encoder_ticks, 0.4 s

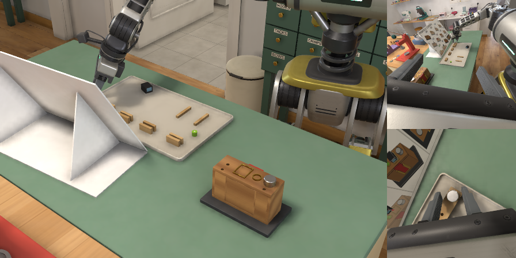R joints 100 104 -114 106 -124 68 76, 318 -609 50, 20 -42 -89, -91 -42 0, 40. L joints 39 32 11 141 -66 87 -23, 268 106 363, 9 -96 -26, -92 1 -38, 110. Torso joints 428. Base. Camera 1322 32 734, -78 -27 -57, -33 94 0
3183,3234,750,3249,638,2819,2918,40,2495,2414,2179,3647,1293,3038,1784,110,428,0,0,2048

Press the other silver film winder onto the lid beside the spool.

3176,3230,741,3246,634,2807,2926,40,2495,2414,2179,3647,1293,3038,1784,110,428,0,0,2048
